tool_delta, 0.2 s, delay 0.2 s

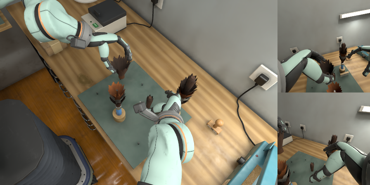R 78 482 242, -39 79 48, 78 0 63, 80, tips 12 -7 104, 18 86 105, 3 85 105. L -29 418 328, 43 82 -37, -65 1 -76, 47, tips 13 -10 105, 18 -70 105, 3 -69 106. Base. Camera 764, 5 87 49, 100 -5 0

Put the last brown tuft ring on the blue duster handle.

R500500500500500500499t500500500i500500500m500500500 L498531512499499500485t501489499i500508500m500503500 B500500500
